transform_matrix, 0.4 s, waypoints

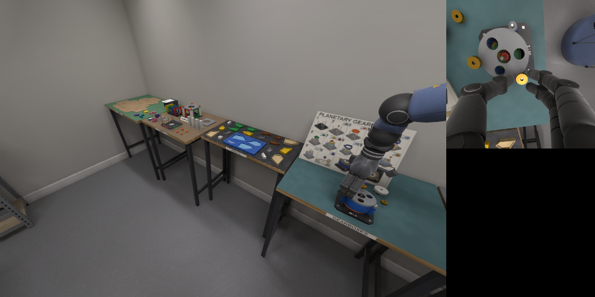R 494 -624 96, -1 0 -100, -46 89 1, 23, tips 0 -24 176, 15 22 178, -15 22 178. Base. Camera 141 -24 614, 82 -15 -56, -18 -98 -1
matrix: -0.886 -0.463 -0.008 0.494 -0.463 0.886 0.005 -0.624 0.005 0.008 -1.000 0.096; gripper: 0.023; thumb: 0.000 -0.024 0.176; index: 0.015 0.022 0.178; middle: -0.015 0.022 0.178
base: 0.000 0.000 0.000

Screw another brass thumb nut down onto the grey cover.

matrix: -0.305 -0.952 -0.007 0.494 -0.952 0.305 0.010 -0.622 -0.007 0.009 -1.000 0.096
